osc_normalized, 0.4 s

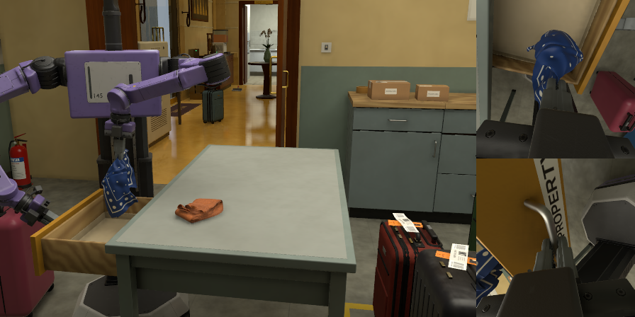R 321 -194 49, -1 77 -63, -20 -62 -76, 10. L 264 16 276, -3 -10 -99, -21 -97 11, 2. Base. Camera 1878 194 682, -96 15 -26, 15 99 0

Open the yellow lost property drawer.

[0.000, 0.000, 0.000, 0.000, 0.000, 0.000, 1.00, 0.217, -0.043, -0.187, -0.002, 0.001, -0.091, 1.00, 0.000, 0.000, 0.000]
